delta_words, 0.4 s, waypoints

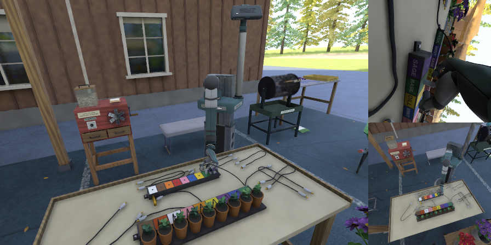R 93 664 879, -66 55 -52, 62 0 -79, 26, tips 15 20 107, 16 78 107, 6 44 68. Base. Camera 712, -2 37 93, 100 5 0

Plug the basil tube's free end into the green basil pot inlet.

R right 4 up 4 away 4 tipaway 0 open 1t501499500i500498501m500500506 B500500500
